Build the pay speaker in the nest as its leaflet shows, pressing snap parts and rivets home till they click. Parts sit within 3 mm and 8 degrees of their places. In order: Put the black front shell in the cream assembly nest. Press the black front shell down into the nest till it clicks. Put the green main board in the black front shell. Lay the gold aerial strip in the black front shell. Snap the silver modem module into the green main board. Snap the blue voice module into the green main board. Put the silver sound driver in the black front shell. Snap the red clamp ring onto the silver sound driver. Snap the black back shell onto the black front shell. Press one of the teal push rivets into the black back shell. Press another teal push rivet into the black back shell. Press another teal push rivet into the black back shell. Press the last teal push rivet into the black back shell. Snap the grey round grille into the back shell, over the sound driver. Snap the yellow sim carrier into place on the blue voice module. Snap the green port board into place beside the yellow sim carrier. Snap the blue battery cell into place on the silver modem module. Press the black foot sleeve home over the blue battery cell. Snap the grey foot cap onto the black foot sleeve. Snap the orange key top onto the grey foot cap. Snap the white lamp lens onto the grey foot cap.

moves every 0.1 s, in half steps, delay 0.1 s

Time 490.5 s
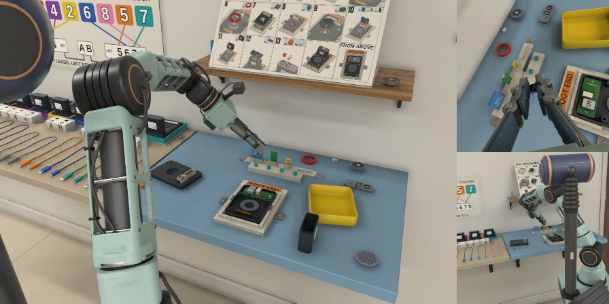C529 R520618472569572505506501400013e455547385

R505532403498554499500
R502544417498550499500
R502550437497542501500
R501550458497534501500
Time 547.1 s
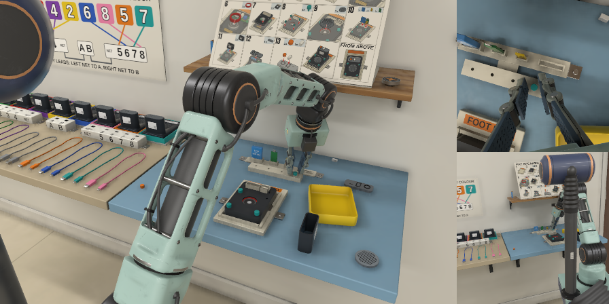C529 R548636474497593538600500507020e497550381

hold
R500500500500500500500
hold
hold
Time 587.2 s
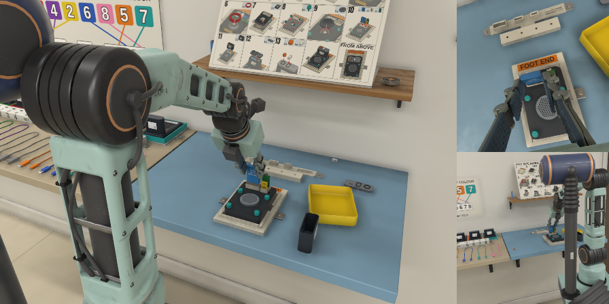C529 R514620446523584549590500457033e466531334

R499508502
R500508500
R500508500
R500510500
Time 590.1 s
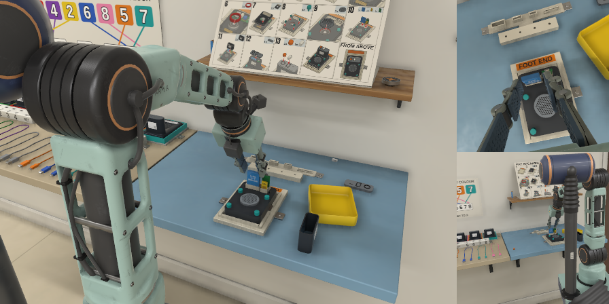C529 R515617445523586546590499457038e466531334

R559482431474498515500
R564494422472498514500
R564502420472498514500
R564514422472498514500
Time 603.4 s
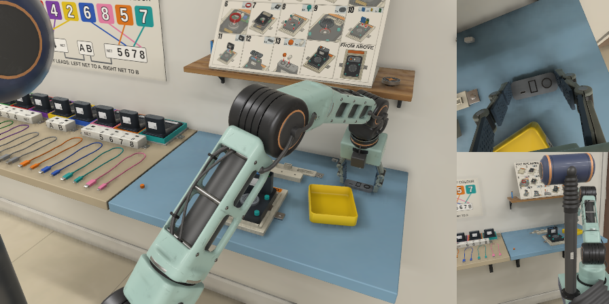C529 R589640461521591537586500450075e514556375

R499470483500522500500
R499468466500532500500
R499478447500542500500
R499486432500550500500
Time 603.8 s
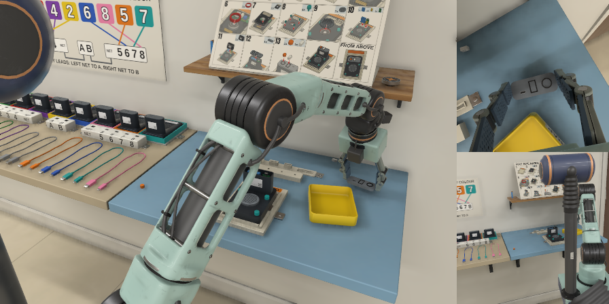C529 R589635456528590532575501434075e509552374

R500494424497554501500
R499502420497556501500
R501506420497558501500
R501510427497554501500
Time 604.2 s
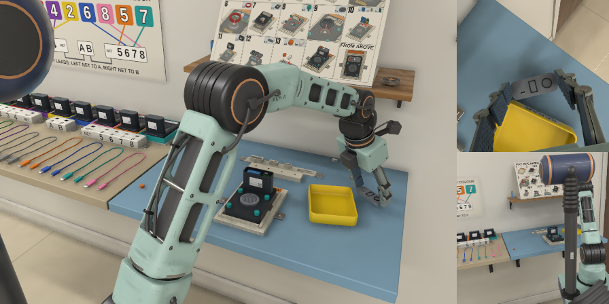C529 R589634439539590519542501409075e499546371

R501516435497548501500
R501520448500540500500
R500520462500532500500
R501514479498518499500
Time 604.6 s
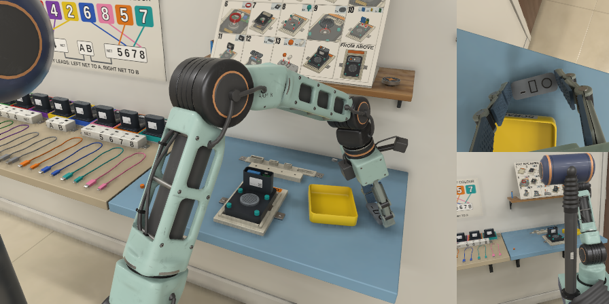C529 R589637426542590505509502400075e493544372

R500504494498506499500
hold
hold
R502502501
R502506501502500501500
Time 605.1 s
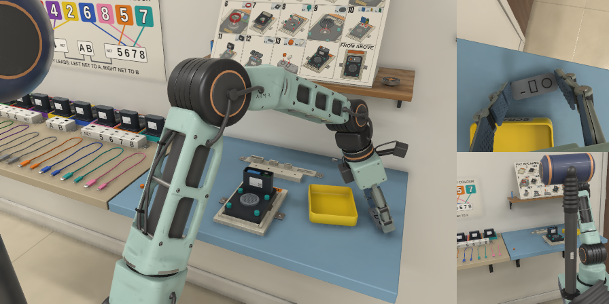C529 R589638424543590502504501400075e493544373

R500508500
R500508500
R500506500
R500506500
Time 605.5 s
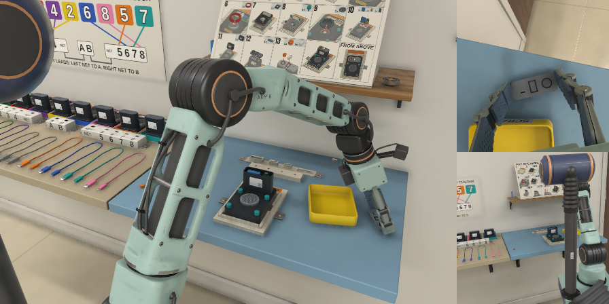C529 R589640424543590503504502400075e493545373

R500506500
R500500500
hold
hold
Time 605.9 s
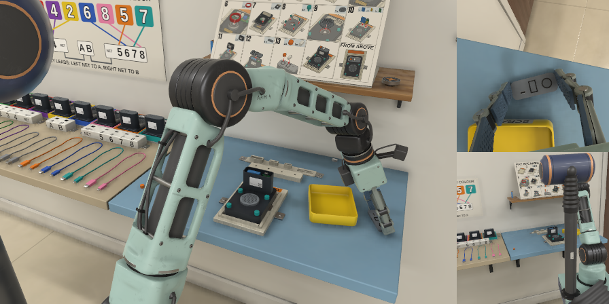C529 R589640424543590503504501400075e493545374

hold
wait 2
R500500500500500500510
R500500500500500500505
hold
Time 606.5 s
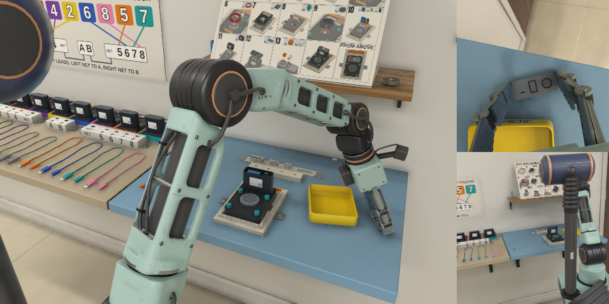C529 R589640424543590503504502400075e493545374

hold
hold
hold
hold
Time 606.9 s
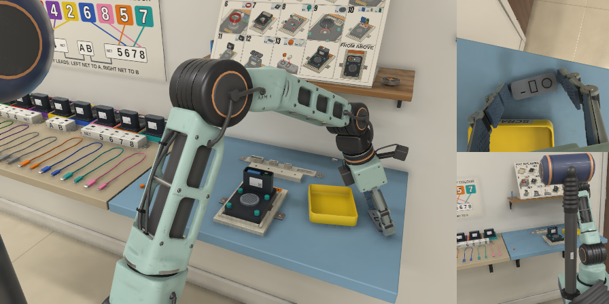C529 R589640424543590503504502400084e493545374

hold
R500494500500496500500
R501482498501490503500
R501474498500478506500
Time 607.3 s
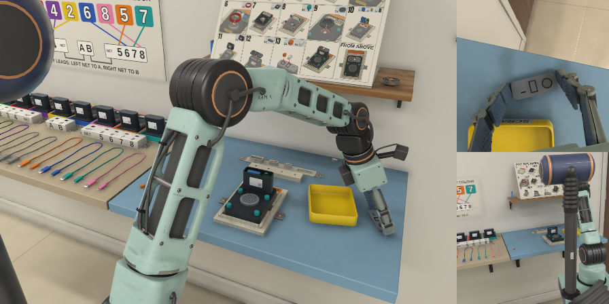C529 R589639424543590503505501400080e493544373

R501476498497466508500
R503478497496456511500
R503476492496448513500
R504476489495440515500
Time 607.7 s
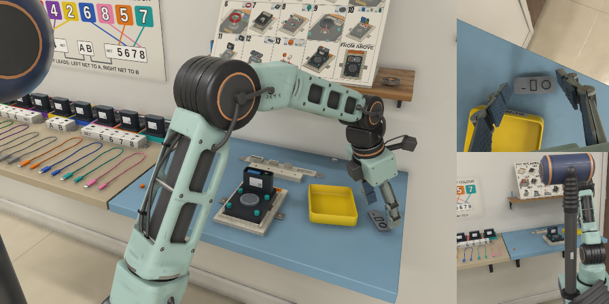C529 R590634424535593511528501404080e496543367

R501476484491434516500
R503484480489430515500
R500492475487428513500
R500500481484430511500
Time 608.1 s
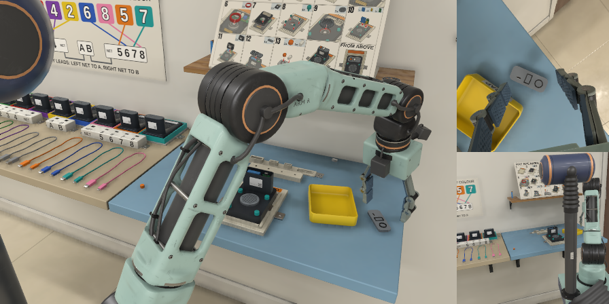C529 R590629420517597517570501428080e505545362

R499504504482432509500
R497510520483438507500
R498508525484444503500
R501506523487452502500
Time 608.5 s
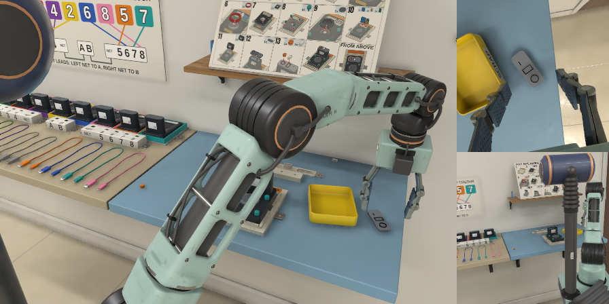C529 R590630420502600509596501472080e515552365

R500506519489460501500
R500504513492470499500
R499502508
hold
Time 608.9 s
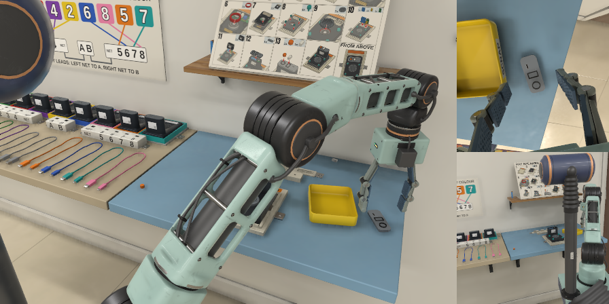C529 R590631424500600500600500503080e519558370

R500500500500500500500
hold
hold
R500506500500500500460
R500510500500500500460
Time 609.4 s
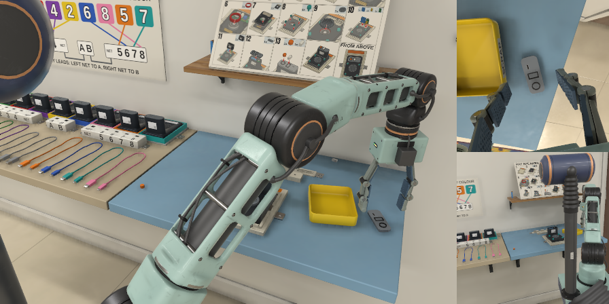C529 R590631424500600500600500504080e520558371

R500512500500500500460
R500512500
R501512498500502500500
R501512498
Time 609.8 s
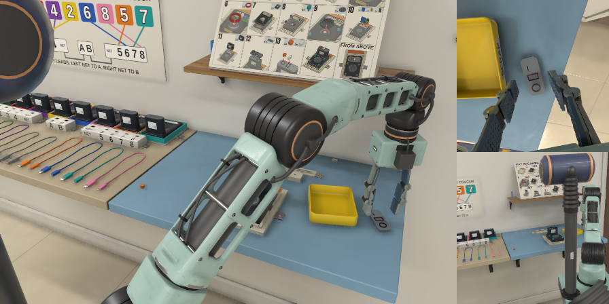C529 R590634424500600500600500504047e520558371

R500512500
R500512500
R500516500
R500518500
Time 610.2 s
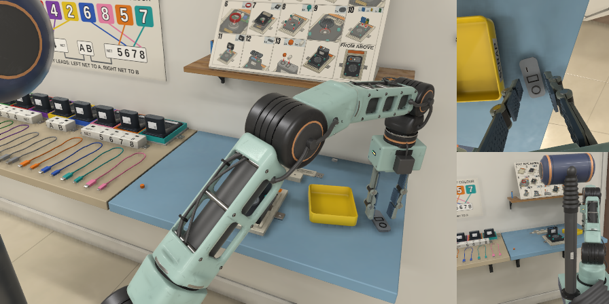C529 R590636424500600500600500503040e520559371

R500514500
R500508500
R500504500
hold
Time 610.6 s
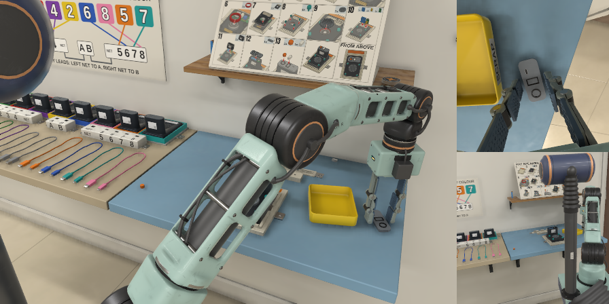C529 R590639424500600500600500503040e520559371

hold
hold
R500500500500500500475
hold
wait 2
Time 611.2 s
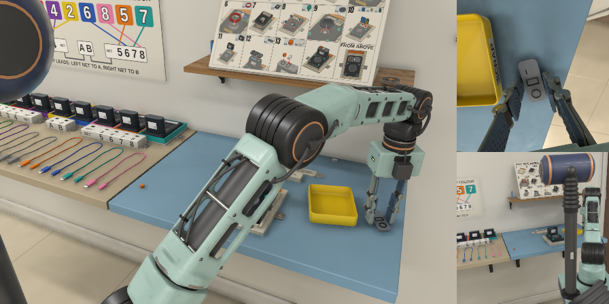C529 R590640424500600500600500503031e520559371

hold
hold
R500488500500508500500
R497466501500520500500
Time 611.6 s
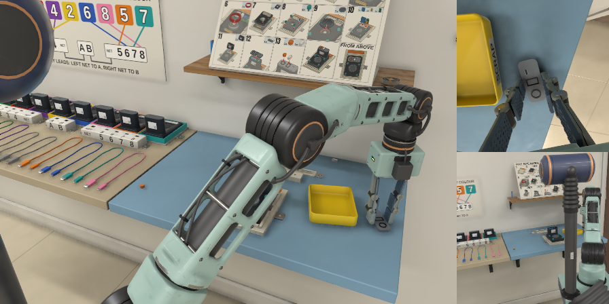C529 R590639424500600500600500503030e520559371

R492444504500532500500
R484430505500544500500
R465428511500556500500
R443428519500564500500
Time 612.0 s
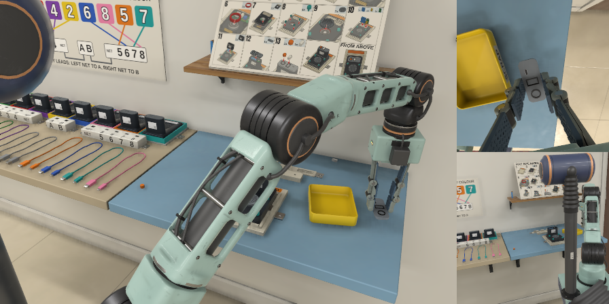C529 R588629424500600500598500480030e517557371

R424442525500568500500
R407458532500572500500
R398474536499574502500
R393488538499574502500
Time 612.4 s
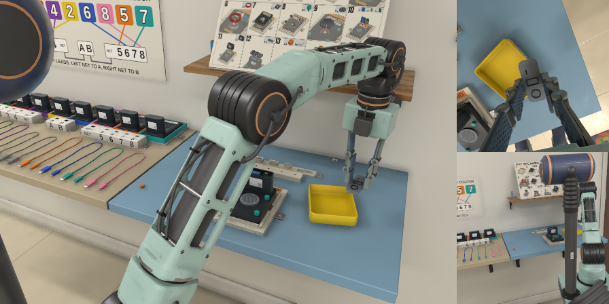C529 R572616430502600501575499434030e505548371

R391498537501576503500
R393500536499576502500
R395500537499574502500
R398502536500572500500
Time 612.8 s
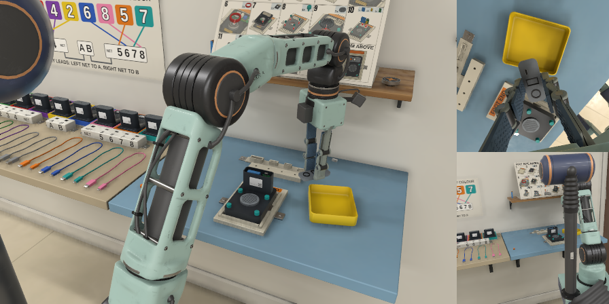C529 R548614439502600501527500404030e490542370

R405502532500568500500
R417504529499560502500
R430506525501550503500
R441508520501542503500
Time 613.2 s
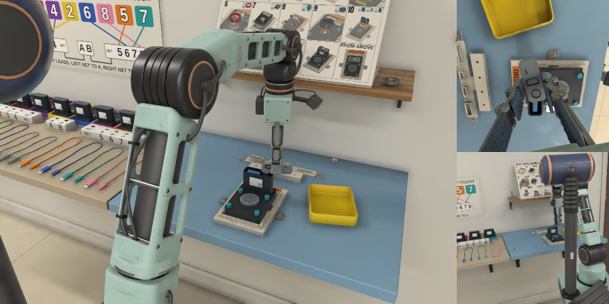C529 R528615446503600500477501403030e481540370

R460506512500528500500
R483504507500512500500
hold
hold
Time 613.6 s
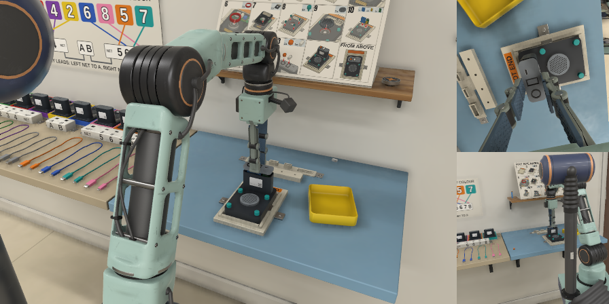C529 R518616449503600500456501410030e478539370

hold
hold
R502504501
R502506501
R501508498
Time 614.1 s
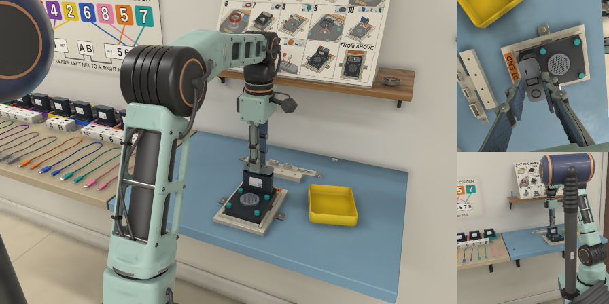C529 R519616449503600500457501410030e478539370

R501508498
R500508500
R500508500
R500512500
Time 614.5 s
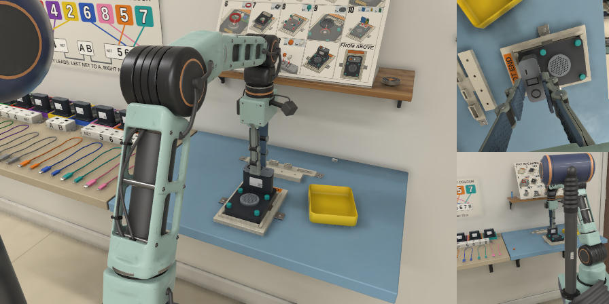C529 R519618449503600500457501410030e478539370

R500516500
R500520500
R500522500
R500524500
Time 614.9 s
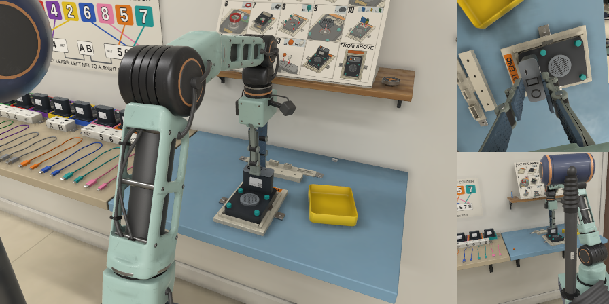C529 R519618449505600500457502410030e478539370

R501524498
R501526498
R501528498
R501502503500500500500
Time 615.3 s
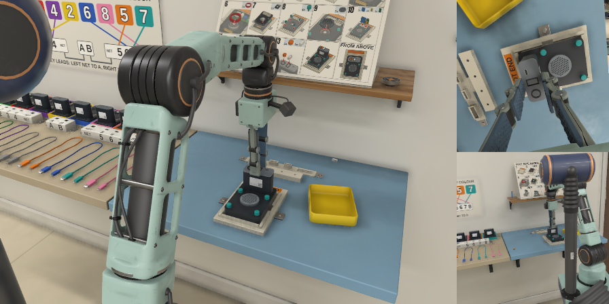C529 R519618449504600500457502410030e478539370

R500502500499500502500
hold
hold
hold
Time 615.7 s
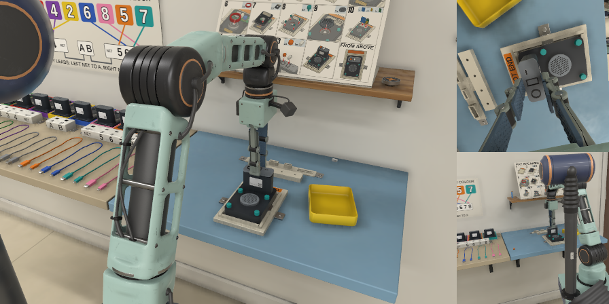C529 R519618449503600501457502410030e478539370

hold
hold
R501504498499500504500
R501506498501500509500
R501510498
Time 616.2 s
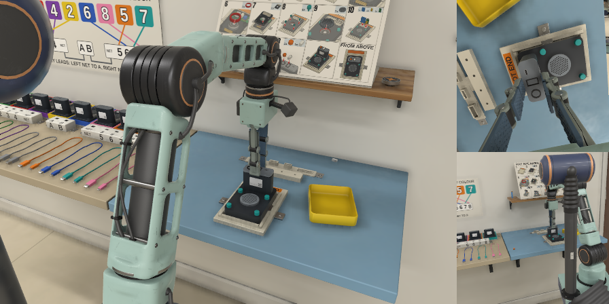C529 R519618449501600501457501410030e478539370

R501514498
R499518497
R499522497
R499522497
R499524497
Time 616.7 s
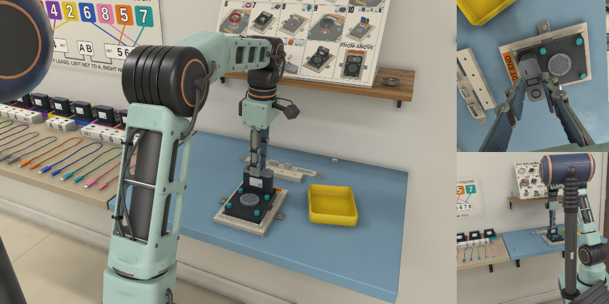C529 R519619449500600502457502410030e479539370

R499526497
R499528497
R499530497
R499532497
hold
R500502500
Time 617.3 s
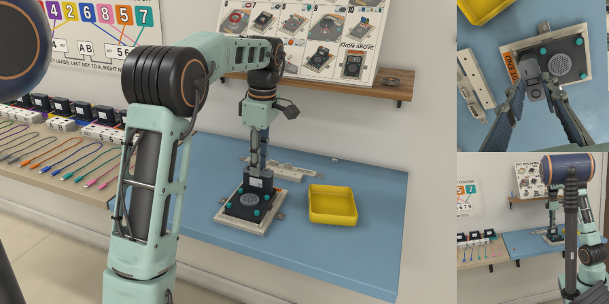C529 R519619449500600502457502410030e479539370

hold
hold
hold
hold
hold
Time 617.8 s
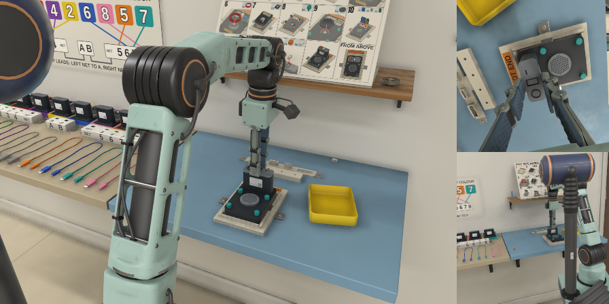C529 R519619449499600502457501410030e479539370

R499502497498500499510
R499502497498500499505
hold
R500500500
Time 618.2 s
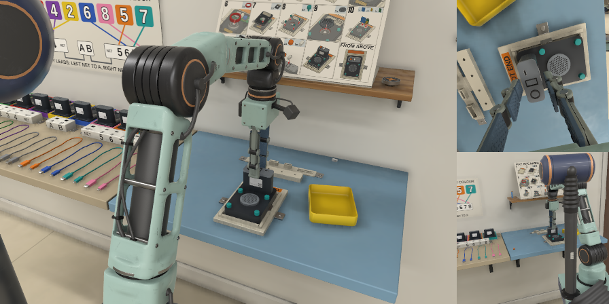C529 R519619449500600501457501410038e479539370

hold
hold
R497492503
R490472505
R471458511500494500500
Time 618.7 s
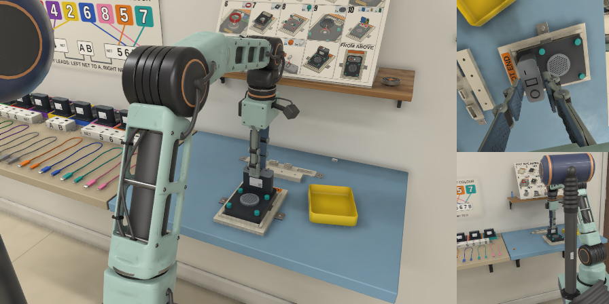C529 R518618449500600501456501410035e479539370

R442458516500482500500
R415468520498470499500
R396482520498464499500
R385492523500462500500
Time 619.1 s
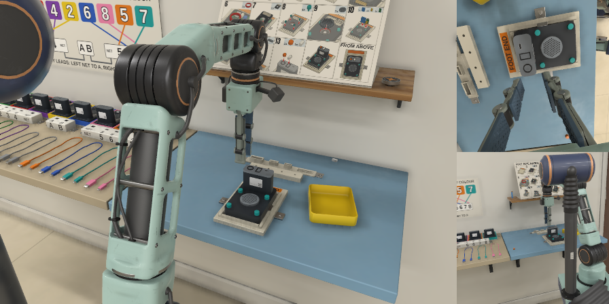C529 R507610452500600501468500405035e476539369

R382498520500462500500
R382500520500462500500
R382502520497462501500
R382508520497462501500
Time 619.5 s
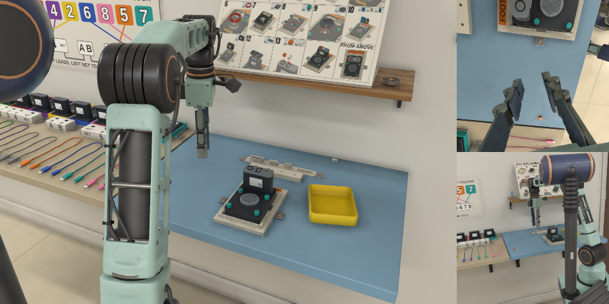C529 R481609457500600500497500400035e470538369

R384520520500462500500
R389534518502460501500
R398552517499460502500
R413570515499464502500
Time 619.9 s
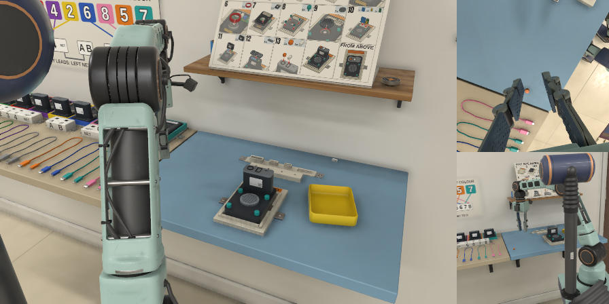C529 R455613462501600500527499404035e464540374

R432582513499466502500
R455578508502470501500
R475568504502478501500
R485544501501486503500
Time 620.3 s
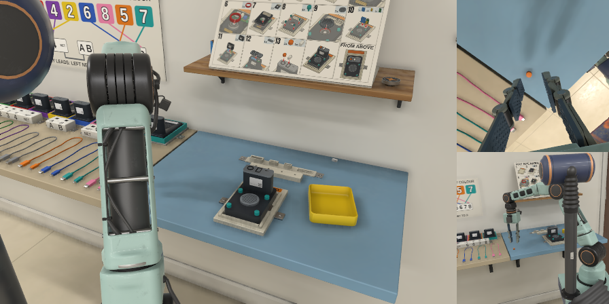C529 R440629465501600499551498414035e460544381

R496520501501492503500
R500504500
hold
hold
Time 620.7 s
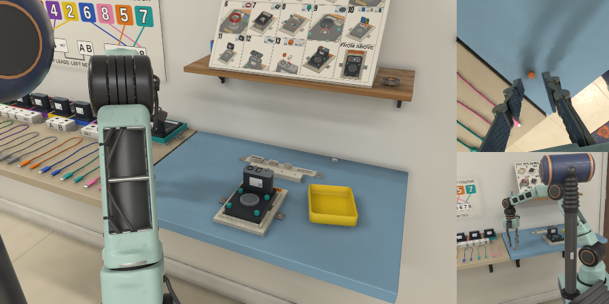C529 R438636465500600499557499418035e460545382

R502502501500502500485
R502506501
R500510500
R499510502
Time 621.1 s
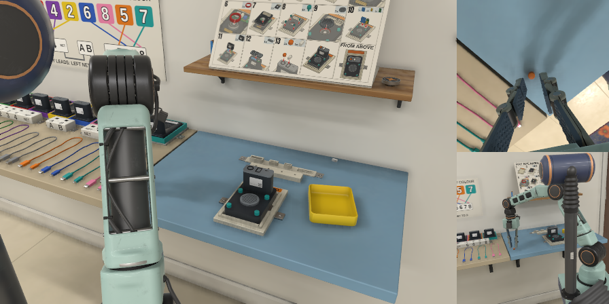C529 R438636465500600499556499417021e460545382

R499514502
R500518500
R501516498
R500508500
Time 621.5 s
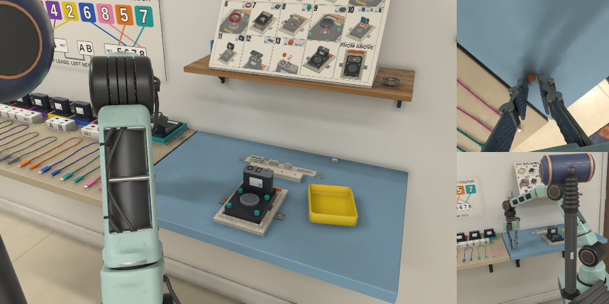C529 R438640465500600499556499417020e460546383

R500504500
hold
R500500500
hold
R500500500500500500480
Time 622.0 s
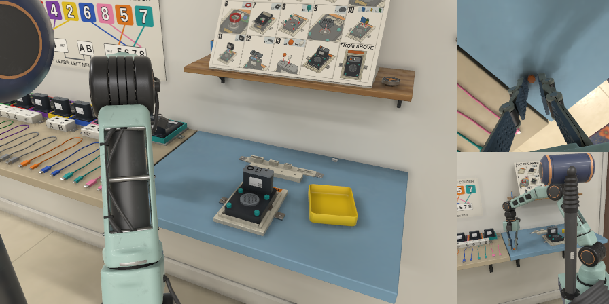C529 R438640465500600500556499417020e460546383

hold
hold
hold
hold
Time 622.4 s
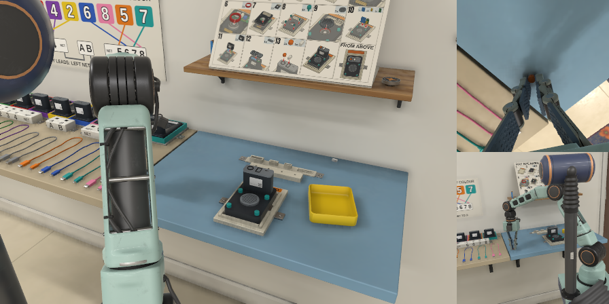C529 R438640465500600500556499417011e460546383

hold
R500496500
R502478501
R504456499
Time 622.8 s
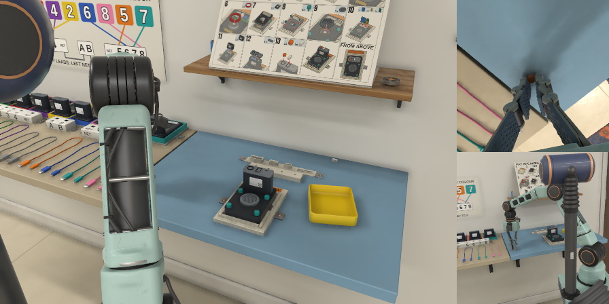C529 R438640465500600499556499417011e460546383

R511438497
R522426497
R545422492
R568424487
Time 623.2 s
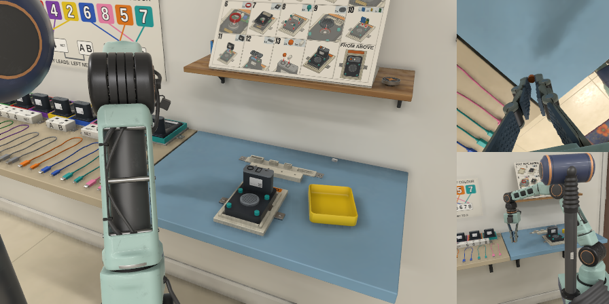C529 R442625464500600500556500417011e461544380

R590440483
R601462481
R608482481
R609492482
